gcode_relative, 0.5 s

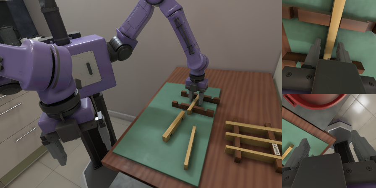R 536 -54 237, 0 1 -100, -21 -98 0, 94. L 353 489 36, 0 0 -100, -91 -42 0, 37. Base. Camera 835 -24 520, -78 35 -52, 48 87 -14

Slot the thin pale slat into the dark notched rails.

T2 G91 G1 X46.5 Y-52.2 Z46.1 A0.3 B0.3 C3.6 S43.1
